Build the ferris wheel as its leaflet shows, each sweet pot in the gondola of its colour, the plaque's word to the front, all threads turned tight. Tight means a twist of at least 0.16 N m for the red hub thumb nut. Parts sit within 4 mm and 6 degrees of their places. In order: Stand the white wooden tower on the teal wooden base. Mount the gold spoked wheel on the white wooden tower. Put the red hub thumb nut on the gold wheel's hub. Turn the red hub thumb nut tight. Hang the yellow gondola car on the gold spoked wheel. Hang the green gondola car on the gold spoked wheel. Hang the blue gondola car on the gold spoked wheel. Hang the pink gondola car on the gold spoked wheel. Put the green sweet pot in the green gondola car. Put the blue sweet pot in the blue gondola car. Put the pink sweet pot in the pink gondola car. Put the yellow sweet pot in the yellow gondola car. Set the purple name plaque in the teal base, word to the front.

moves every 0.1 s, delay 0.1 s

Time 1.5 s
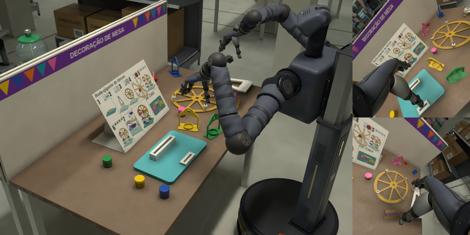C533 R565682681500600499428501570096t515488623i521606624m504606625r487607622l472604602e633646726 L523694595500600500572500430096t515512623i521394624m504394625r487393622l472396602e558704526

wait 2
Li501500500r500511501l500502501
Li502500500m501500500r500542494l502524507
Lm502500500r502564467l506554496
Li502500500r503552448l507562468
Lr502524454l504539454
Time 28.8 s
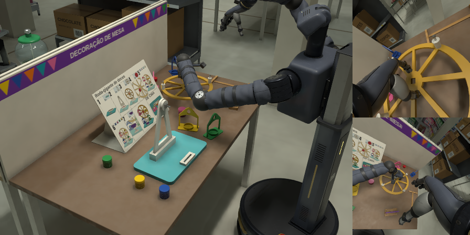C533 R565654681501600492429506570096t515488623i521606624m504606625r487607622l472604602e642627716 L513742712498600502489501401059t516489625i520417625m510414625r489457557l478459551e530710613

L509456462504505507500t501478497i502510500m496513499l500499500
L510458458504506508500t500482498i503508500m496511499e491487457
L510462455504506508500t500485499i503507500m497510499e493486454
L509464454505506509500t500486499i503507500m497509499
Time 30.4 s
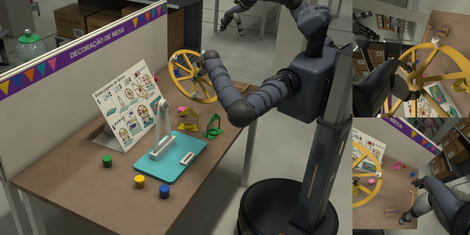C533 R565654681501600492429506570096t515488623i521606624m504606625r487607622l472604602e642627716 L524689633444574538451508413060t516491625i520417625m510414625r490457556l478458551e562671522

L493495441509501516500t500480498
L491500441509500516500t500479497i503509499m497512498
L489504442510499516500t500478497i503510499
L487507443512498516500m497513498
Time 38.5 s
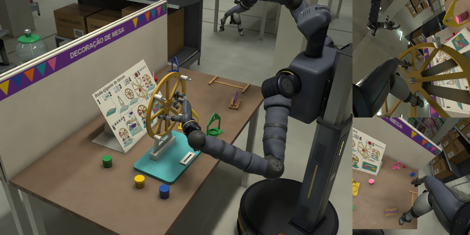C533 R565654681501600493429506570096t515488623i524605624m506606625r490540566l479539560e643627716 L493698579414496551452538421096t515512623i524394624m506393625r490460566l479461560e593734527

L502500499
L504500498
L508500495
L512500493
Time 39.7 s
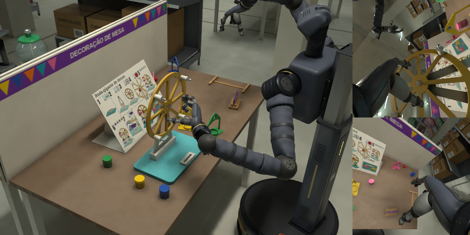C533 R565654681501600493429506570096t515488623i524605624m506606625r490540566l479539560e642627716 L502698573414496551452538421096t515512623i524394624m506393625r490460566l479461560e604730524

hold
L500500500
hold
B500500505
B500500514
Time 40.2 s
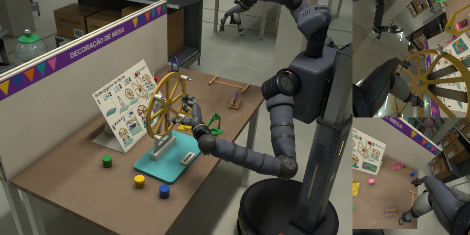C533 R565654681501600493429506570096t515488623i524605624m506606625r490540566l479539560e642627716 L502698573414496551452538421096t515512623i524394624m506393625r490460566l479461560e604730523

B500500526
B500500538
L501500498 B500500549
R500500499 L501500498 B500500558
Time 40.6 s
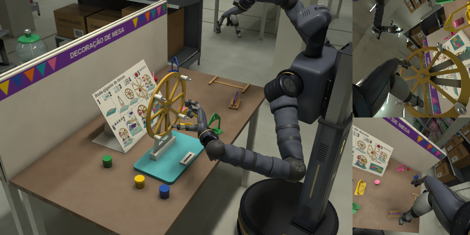C533 R560654672502600493423506563096t515488623i524605624m506606625r490540566l479539560e636627715 L507698559410496543459538417096t515512623i524394624m506393625r490460566l479461560e611730520

R500500499 B500500565
R500500499 Le502496498 B500500571
R500500499 B500500575
L501500499 B500500577
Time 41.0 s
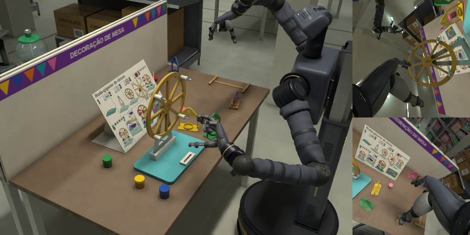C533 R551654652503600493412506546096t515488623i524605624m506606625r490540566l479539560e618627709 L522698530403496524476538410096t515512623i524394624m506393625r490460566l479461560e632729513

B500500578
B500500577
B500500574
B500500569
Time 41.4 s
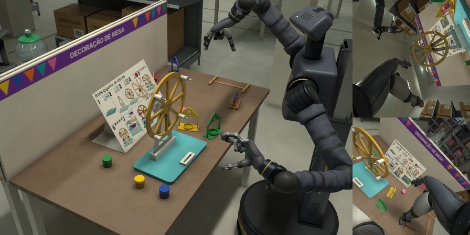C533 R546654626505600494403506525096t515488623i524605624m506606625r490540566l479539560e598627698 L547698501400496501497538407096t515512623i524394624m506393625r490460566l479461560e657729510

B500500562
L499499501 B500500553
B500500544
B500500534
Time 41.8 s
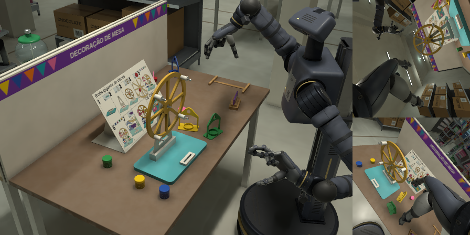C533 R547654606506600495400506507096t515488623i524605624m506606625r490540566l479539560e585626685 L569698484401496483514538408096t515512623i524394624m506393625r490460566l479461560e678729512

R500500502 L499500501 B500500522
B500500510
L499500502e497504500 B503500508
B511500519
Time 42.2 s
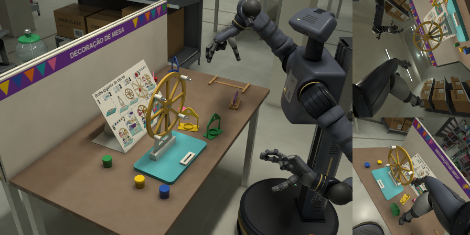C533 R548654600506600495400506501096t515488623i524605624m506606625r490540566l479539560e580626680 L577698479403496478519538409096t515512623i524394624m506393625r490460566l479461560e686729514

B521501535
R497501498 L498501498 B529501550
L499501498 B535502559
B539502566
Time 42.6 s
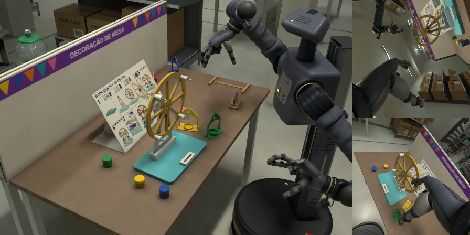C533 R541654587506600496401506490096t515488623i524605624m506606625r490540566l479539560e567627672 L584698470406496466530538412096t515512623i524394624m506393625r490460566l479461560e687730517

Le503496500 B541503569
R500500499 B540503568
B536502561
B530502549
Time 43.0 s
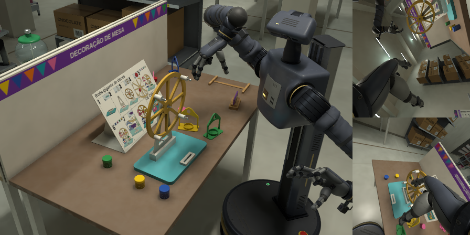C533 R533654562507600498405506469096t515488623i524605624m506606625r490540566l479539560e541627651 L599698457415496448547538420096t515512623i524394624m506393625r490460566l479461560e691729524

B522501537
R502499503 L501499501 B513501522
hold
R501499503 L500499502e497504499
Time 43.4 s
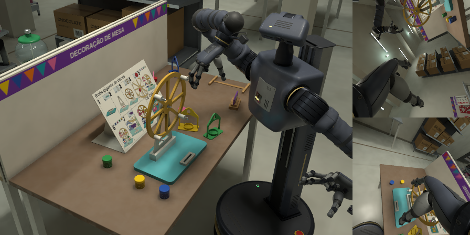C533 R531655551507600498408506461096t515488623i524605624m506606625r490540566l479539560e528627637 L607698452420496440554538425096t515512623i524394624m506393625r490460566l479461560e692729528

hold
hold
hold
hold
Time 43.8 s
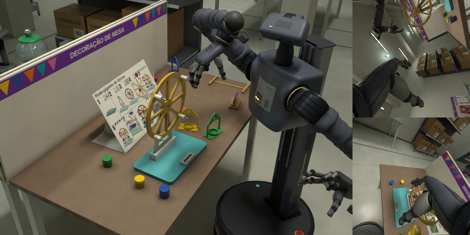C533 R531654551507600498408506461096t515488623i524605624m506606625r490540566l479539560e528627637 L606698452420496440554538425096t515512623i524394624m506393625r490460566l479461560e691730528

hold
hold
R496499511499501500500t500505501i500492501m500495500
R492498524498502499500t500512501i500485501m500488500
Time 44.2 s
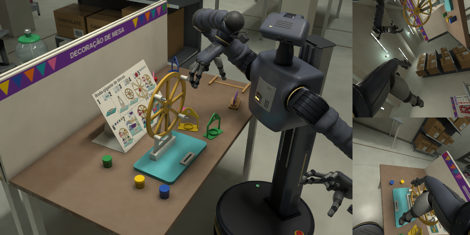C533 R531654551507600498408506461096t515488623i524605624m506606625r490540566l479539560e528627637 L607698452420496440554538425096t515512623i524394624m506393625r490460566l479461560e692730528

R487496537497504498500i500486501m500488500
R485496546496506498500t500513500i500489500m500488500
R484496550495506498500t500513500i500489500m500488500
R484496552495506498500t500514500i500490500m500488500
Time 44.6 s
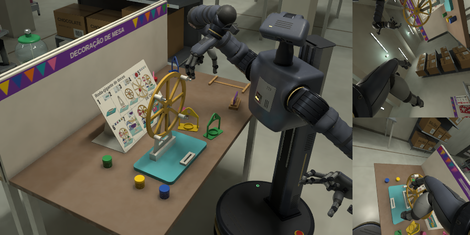C533 R525653568509599492406506467073t515502624i524588626m506592625r490540566l479539560e523628651 L607698452420496440554538425096t515512623i524394624m506393625r490460566l479461560e692730528

R483497553496507498500t500506500i500496500m500490500
R483498553496508498500t500505500i500497500m500495500e499513552
R484500553495508498500i500497500m500499500e502516553
R485502554495508498500t501514499i499492499m500495499r500501498l500501498e504520552
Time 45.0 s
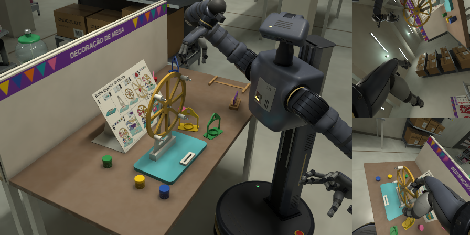C533 R518652590510598483403506477053t515512624i524581626m506581625r490540566l479539560e520634674 L607698452420496440554538425096t515512623i524394624m506393625r490460566l479461560e692730528

R485505554495509499500t500503500i500498500m500497500r500501500l500500499e506524550
R485507553495509499500t500499500i500502500m501499500e509526548
R486509553496509500500r500500501l500500501e512528547
R487511553496509500500i500502500e516530545
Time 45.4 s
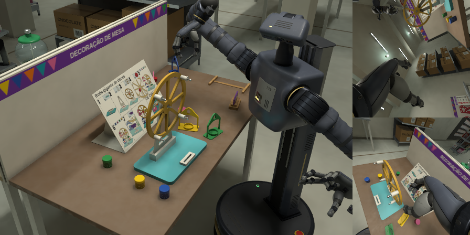C533 R511654613509596474401507489047t515517624i524578626m506578625r490541566l479539559e522644696 L607698452420496440554538425096t515512623i524394624m506393625r490460566l479461560e692730528

R487513552496509500500m500501500e519531542
R487515551496509500500t500499500
R488517550496510501500
R489519550496510501500
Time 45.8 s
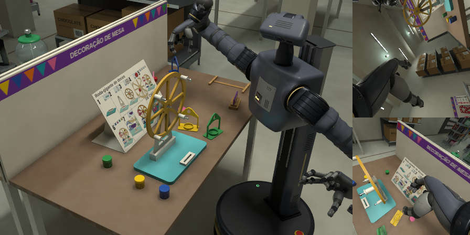C533 R505660635505594466400506503050t515515624i524579625m507579625r490540566l478539560e530658715 L607698452420496440554538425096t515512623i524394624m506393625r490460566l479461560e692730528

R489520550497510501500
R489521550497511501500
R489523548497511501500
R490524548498511501500
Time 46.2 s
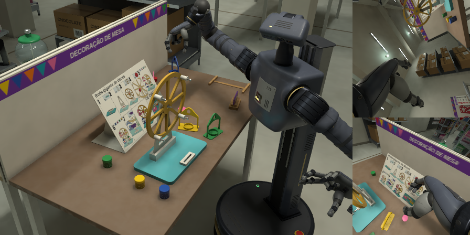C533 R500669657497592461402505518050t515514624i524579625m507579625r490540566l478539560e543674729 L607698452420496440554538425096t515512623i524394624m506393625r490460566l479461560e692730528

R490526548498511502500
R490526547498511502500e536532512
R491527546499512501500
R490527545499512501500
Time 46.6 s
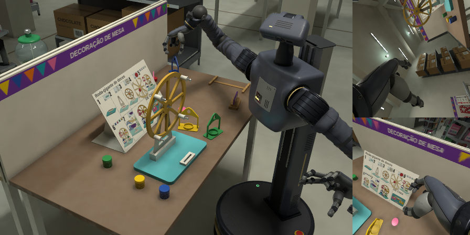C533 R495680677489590459406504534050t515514624i524579625m507579625r490540566l478539560e559689736 L607698452420496440554538425096t515512623i524394624m506393625r490460566l479461560e692730528

R491529545499512501500
R491529545499513502500e531523501
R491529545500513502500
R491529544500513501500
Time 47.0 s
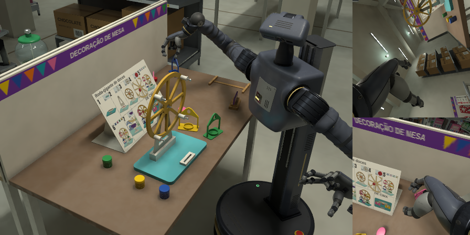C533 R491693697479589460414503551050t515514624i524579625m507579625r490540566l478539560e573699738 L607698452420496440554538425096t515512623i524394624m506393625r490460566l479461560e692730528

R491530544500514501500e524512498
R491530544501514501500e518511497
R490530544501515500500e515508498
R489530543501515500500e511504499
